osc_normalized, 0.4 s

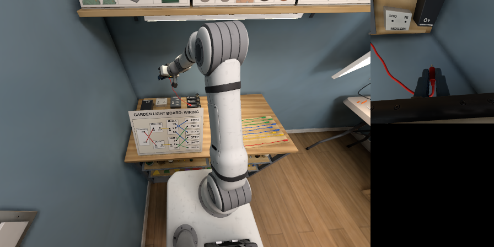R 708 247 314, 47 61 -63, -43 79 44, 10. Base. Camera -3 145 772, 59 -4 -80, -7 -100 0

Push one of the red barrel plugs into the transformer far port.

[0.103, 0.464, -0.474, -0.363, -0.058, 0.177, 0.99, 0.000, 0.000, 0.000]
